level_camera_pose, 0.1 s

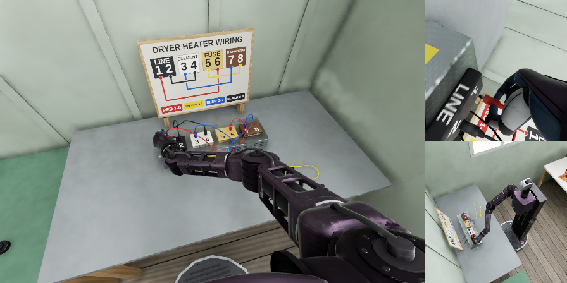R -179 592 476, 16 40 90, -98 -1 18, 3, tips 15 27 90, 15 48 92, 6 38 53, -8 36 47, -19 36 43. Base. Head -15 53. Camera 1523, 0 80 60, 100 0 0
R455648369516540590402499518003t500500500i500500500m500500500r500500500l500500500 B500500500 E500500

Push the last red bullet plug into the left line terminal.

R455649369516540590402499518000t501506497i501493497r500499501
